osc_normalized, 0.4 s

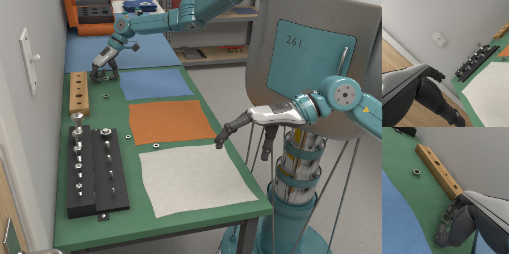R 194 -751 816, -1 0 -100, 96 -28 -1, 20, tips 17 23 106, 17 71 108, 6 44 75. L 407 10 983, 32 -27 -91, -69 59 -42, 96, tips 15 12 123, 21 -106 124, 4 -106 125. Base. Camera 971 322 1430, -66 -54 -53, -65 76 4

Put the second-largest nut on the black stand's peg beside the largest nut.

[-0.002, 0.001, -0.002, 0.000, 0.000, 0.000, 0.74, 0.004, 0.028, 0.000, 0.004, -0.030, -0.003, 0.000, 0.000, 0.000, 0.000, 0.000, 0.000, 0.000, 0.000, 0.000, -1.00, 0.000, 0.000, 0.000, 0.000, 0.000, 0.000, 0.000, 0.000, 0.000, 0.000, 0.000, 0.000]
